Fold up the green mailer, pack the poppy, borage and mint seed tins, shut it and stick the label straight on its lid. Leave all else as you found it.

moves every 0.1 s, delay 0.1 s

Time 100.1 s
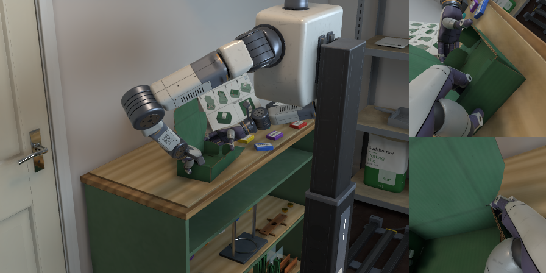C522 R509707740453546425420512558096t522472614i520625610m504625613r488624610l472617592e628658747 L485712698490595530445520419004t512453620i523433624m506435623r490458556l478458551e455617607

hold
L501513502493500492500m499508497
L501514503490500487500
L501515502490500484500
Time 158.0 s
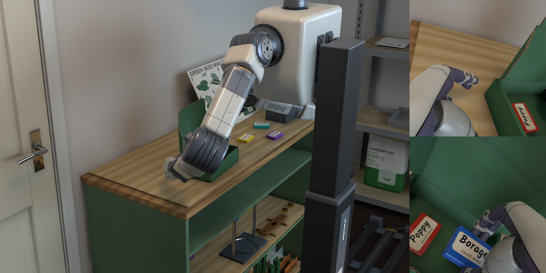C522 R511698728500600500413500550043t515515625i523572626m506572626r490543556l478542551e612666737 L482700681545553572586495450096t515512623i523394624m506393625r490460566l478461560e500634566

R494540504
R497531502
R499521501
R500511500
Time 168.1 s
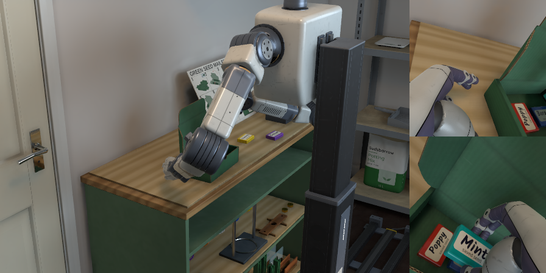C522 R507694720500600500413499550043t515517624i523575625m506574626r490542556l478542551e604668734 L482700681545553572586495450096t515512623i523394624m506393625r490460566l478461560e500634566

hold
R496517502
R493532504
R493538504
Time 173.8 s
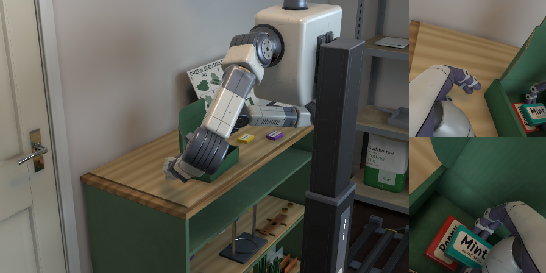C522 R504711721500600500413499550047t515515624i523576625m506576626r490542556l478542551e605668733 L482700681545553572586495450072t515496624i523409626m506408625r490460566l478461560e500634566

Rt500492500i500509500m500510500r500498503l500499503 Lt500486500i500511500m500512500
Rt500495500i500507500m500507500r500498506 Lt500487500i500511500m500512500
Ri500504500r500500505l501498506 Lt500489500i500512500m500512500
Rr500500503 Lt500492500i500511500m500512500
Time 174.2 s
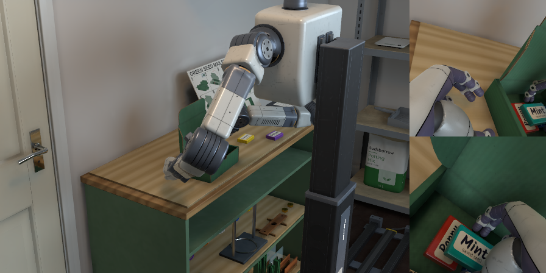C522 R504711721500600500413500550061t515509624i523584626m506584626r490540561l478540555e605668733 L482700681545553572586495450042t515480624i523423626m506423625r490460566l478461560e500634566

Rr500500502l500500503 Lt501497499i500503499m500502499
Rr500500502l500500502 Lt501500500i500504500m500502500
Rt500501500r500500502l500500502 Lt501495499i500505499m500503499
Rr500500502 Lt501483496i499511498m500510498r500500497l501499498
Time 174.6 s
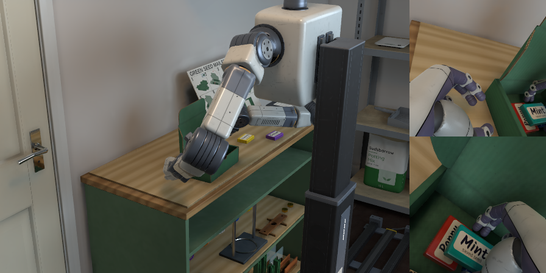C522 R504711721500600500413500550061t515509624i523584625m506584626r490541563l478540558e605668733 L482700681545553572586495450033t516477624i523429625m506428625r490460566l478461560e500634566

Rr500500502 Lt500499500i500501500m500500501r500499500l501500500
R500498500 Lt500492498i500504499m500504499r500500499l501500499
R502480499 Lt499508502i501495501m500497501r500500502l500500501
R506459498e498500503 Lm500499501
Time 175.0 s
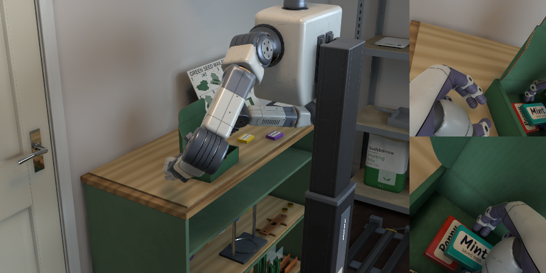C522 R504708721500600500413500550060t515509624i523584625m506584626r490541565l478539559e605668733 L482700681545553572586495450018t516468623i523436624m506433624r490460565l479461559e500634566

R516452506e505498509 Lt499507502r500500501
R525458517e516494516 L500499500
R530469527497501503500e530490521 L502491499500494501500
R529477533493503507500e541484526 L504482496499486501500
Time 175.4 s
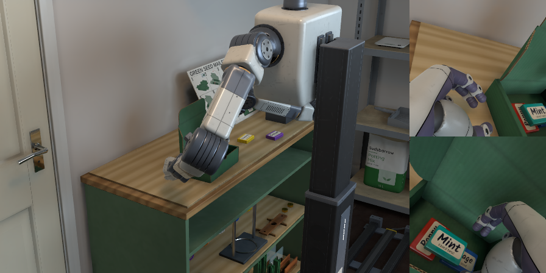C522 R511692725499600500413499550060t515509624i523584625m506584626r490541565l479539559e608667737 L482700681545553572587495450029t515475624i524432625m506431626r490460566l479461560e500634566

R529481537489505510500e550477529 L506477494499481502500
R529480538487506512500e555469530 L505475493499480503500e555507490
R529480540487506513500e558461531 L504476494499480503500e556509496
R528480540487506514500e558453530 L503477496499481502500e556511502
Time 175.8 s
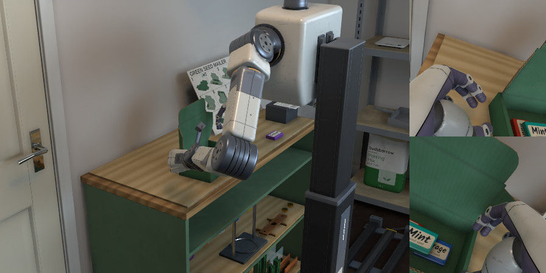C522 R522684739484598485417495556060t515509624i523584625m506584626r490541565l479539559e627658748 L483691679524555580596497474029t515475624i524431625m506431626r490460566l479461560e518636561

R525480541486506514500 L504479499499481502500e560514510
R522480539486506514500 L505480501499481502500
R515481536487506513500 L505479505499480502500
R508482531487506513500 L505480508498480502500
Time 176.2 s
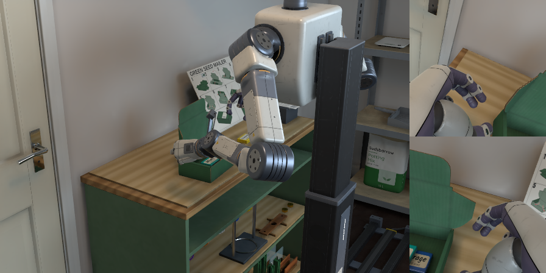C522 R532675756462587468425491565060t515509624i523584625m506584626r490541565l479539559e652633761 L484681679497557582600500504029t515475624i524431625m506431626r490460566l479461560e546642567

R498483527487506514500 L505481512498481502500
R491485525486507514500 L505483515499481503500e551517547
R487485524486507514500 L505484517499481503500e542514549
R486485522487506513500 L505484517499481502500e534512548
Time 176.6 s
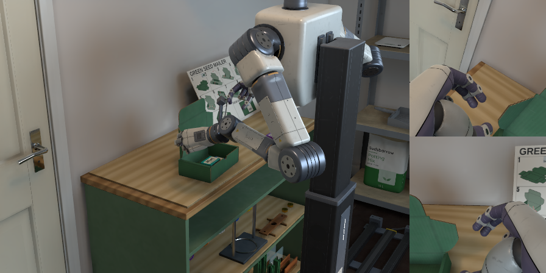C522 R529668765446572458432491572060t515509624i523584625m506584626r490541565l479539559e655627764 L485675683476558578596503527029t515475624i524431625m506431626r490460566l479461560e563648580

R491490514492504509500 L504488511499487501500e520507532
R496496506 L502495505e508503514
hold
R499500498500500500500
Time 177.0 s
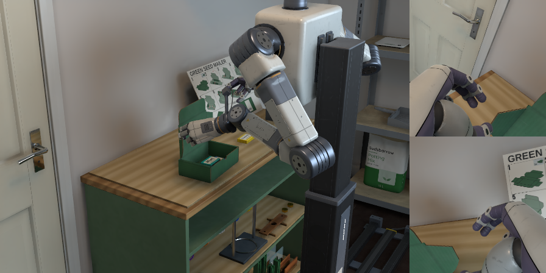C522 R526664770436562454436491576060t515509624i523584625m506584626r490541565l479539559e654626766 L486671687464559572591505542029t515475624i524431625m506431626r490460566l479461560e573651594

hold
hold
R487511495t500511500i500490500m500489500 L493510514500501500500e480514504
R473522488500501500500t500512500i500488500m500488500 L487519525e462525509
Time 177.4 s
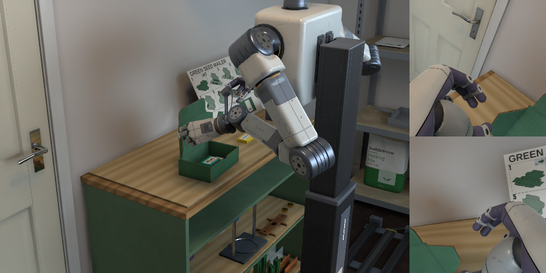C522 R525665770436562454436491576060t515510624i523584626m506584626r490541565l479539559e653626766 L486671687464559573591505541029t515475624i524431625m506431626r490460566l479461560e572651594

R464527483t500511500i500488500m500487499 L484520527500501500500e458525510
R466526483t500504500i500494500m500494499 L487516520e465516507
R474521485t500502500i500495500m500496500 L492514516e470512505
R482517488t500503500m500498500 L494512514e473510505
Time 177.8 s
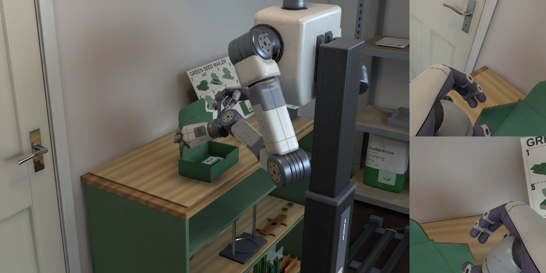C522 R512675763436562454437492577035t515521624i523571626m506570625r490541566l479539559e643643759 L480679697465559573591505540029t515475624i524431625m506431626r490460566l479461560e558659597

R485514490t500499500i500499500m500499500 L497507510e482507504
R486514491t500506499i500496499m500497499
R491509494t500501500i500499500m500499500
R496503497t500506499i500497499m500497499
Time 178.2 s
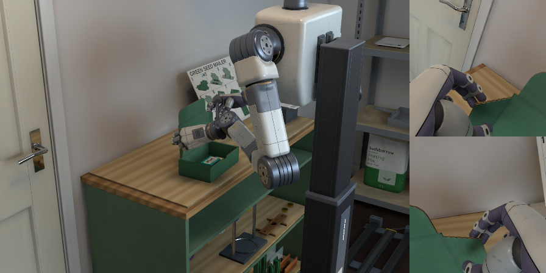C522 R506681759436562454437492577029t515524624i523567625m506568625r490541566l479539559e635651754 L479681700465559573591505540029t515475624i524431625m506431626r490460566l479461560e550662599

Rt500500501i500502500m500501500
hold
Rm500502501
Rt500506500i500497501m500496501 Lt500494500i500504500m500505500
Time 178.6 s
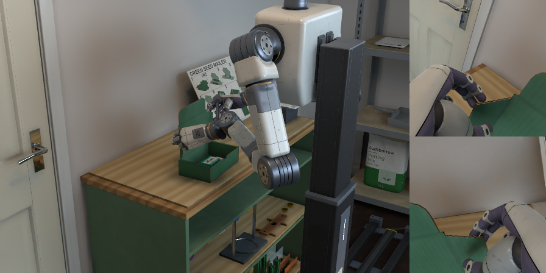C522 R506681759436562454437491577028t515525625i523568625m506568625r490541566l479539559e634652753 L479681700465559573591505540029t515475624i524431625m506431626r490460566l479461560e550662599

Rt500507499i500496500
Rt500507499i500495500m500495500 Lt500494500i500504500m500506500
Rt500505500i500494500m500494500 Lt500495500i500504500m500506500
Rm500494500 Lt500495500i500504500m500506500
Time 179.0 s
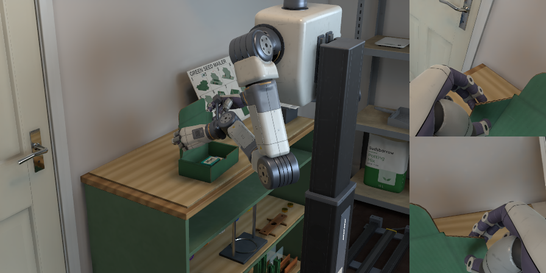C522 R506681759436562454437491577016t515532624i524563625m506563626r490541566l479539559e634652753 L479681700465559573591505540016t515468625i524436625m506438626r490460566l479461560e551662599

Rt500503500i500495500m500494500 Lt500495500i500504500m500506500
Rt500505500i500494500m500494500 Lt500495500i500504501m500506500
Rt500505500i500494500m500494500 Lt500495500i500504501m500506500
Rt500505500i500494500m500494499 Lt500495500i500505500m500506500
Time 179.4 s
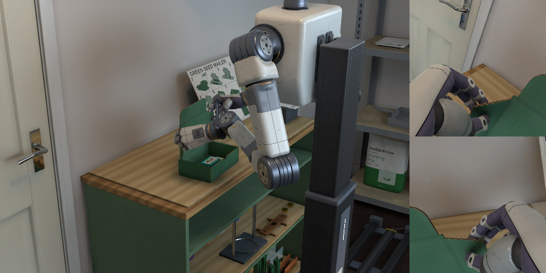C522 R506681759436562454437491577004t515537625i524556626m506556626r490541566l479539559e634652753 L479681700465559573591505540005t515463625i524441626m506445626r490460566l479461560e551662599

Rt500505500i500494500m500499499 Lt500495499i500507499
Rt501510496i499495498m500494497 Lt500500499i500507499m500501499
Rt502520491i498492495m499489494r500500497l500500497 Lt501488496i499505498m499506496r500500499l500500499
Rt503527486i497488493m498485492l501500497e501497506 Lt502477491i498508496m499511493r500500497l501500497
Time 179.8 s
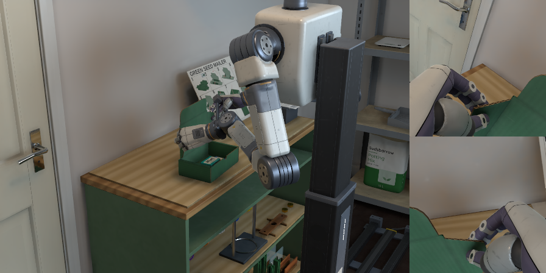C522 R506681759436562454437491577000t515540624i523552625m507554626r490541565l478539559e634652753 L479681700465559573591505540000t515462625i524447625m506447626r490460566l479461559e551662599

R500500501r500500497e501491517 Lt504469486i497510494m499514492
Rt504525488m500485492r500500497l501501498e501485526 L500500500i497511495r500500497
Rt505526488l501500498e500482529 Lt503472487r500500497l501500498
Rr500500497l500500498e499482528 Ll501500498
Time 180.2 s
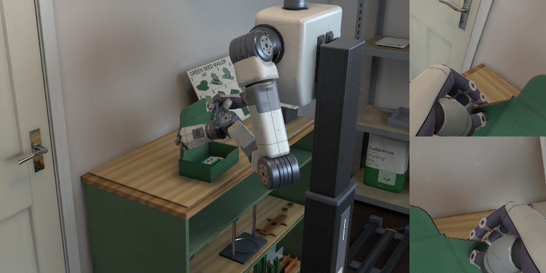C522 R505681758436562454436491577000t514540624i524552624m501553625r490541561l479540556e634649759 L479681700465558573592505540000t514460624i524447624m503447625r490460563l479461557e550662599

Rr500500497l500500498e498483527 Lm502514492r500500497l500500498
Re497483525 Lr500500497l500500498
Rt504526488r500501497l500501498e495482525
R501500501500503500500e497488515 Lm497514493r500499497l500499498
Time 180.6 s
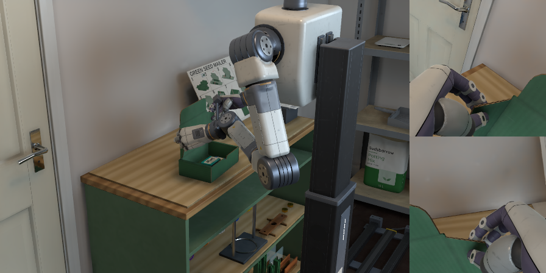C522 R506681759436562454436491577000t514540624i524552624m502553625r490541558l479540553e634643769 L479681700465559573591505540000t516460624i524447625m509448625r490460559l479461554e550663599

R503500498499509500500e503505492 L500500501e494500498
R505500495499514500500r499501499l500501499 L501500500e490501496
R506500494499517501500 Lm502515492r499499499l500499499e488501495
R506500495499517501500
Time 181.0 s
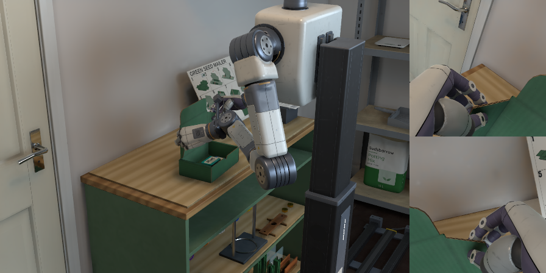C522 R507681758431561462447492584000t514540624i524552624m502553625r490542557l478541552e634644768 L479681700465558573591505540000t514460624i523447625m502448626r490459557l479460552e549662598

R505501495498517501500 L500501500
R505501495498517501500t504526488m503485491r500501499 L501501500m499514492r500499499l500499499
R506501493499516501500 L502501500501499500500
R506501491499516500500e498516451 L503501500
